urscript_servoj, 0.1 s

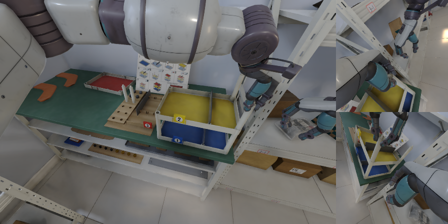R joints -23 75 58 127 87 -66 1, 514 -468 230, 1 0 -100, 91 41 0, 34, tips 22 30 154, 29 85 155, 6 85 154. L joints 132 10 -94 107 79 -55 44, 559 -296 309, 2 -1 -100, -48 88 -2, 10, tips 21 -43 153, 34 -74 155, 8 -73 154. Torso joints 450. Base. Head -1 42. Camera 214 -2 593, 74 -1 -67, -2 -100 0
servoj([-0.3928, 1.3068, 1.0205, 2.2228, 1.5115, -1.1475, 0.0125]) # right
rq_move(181) # right
set_thumb([0.022, 0.030, 0.154]) # right
set_index([0.029, 0.085, 0.155]) # right
set_middle([0.006, 0.085, 0.154]) # right
servoj([2.3041, 0.1790, -1.6349, 1.8701, 1.3789, -0.9551, 0.7602]) # left
rq_move(234) # left
set_thumb([0.021, -0.043, 0.153]) # left
set_index([0.034, -0.074, 0.155]) # left
set_middle([0.008, -0.073, 0.154]) # left
set_torso([0.450])
set_base([0.000, 0.000, 0.0000])
set_head([-0.0162, 0.7337])

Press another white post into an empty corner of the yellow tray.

servoj([-0.3946, 1.3067, 1.0167, 2.2179, 1.5126, -1.1439, 0.0074]) # right
servoj([2.2777, 0.1805, -1.6475, 1.8700, 1.3579, -0.9394, 0.7652]) # left
rq_move(255) # left
set_thumb([0.024, -0.074, 0.140]) # left
set_index([0.031, -0.056, 0.148]) # left
set_middle([0.008, -0.057, 0.147]) # left
set_base([0.000, 0.000, -0.0005])
set_head([-0.0139, 0.7338])
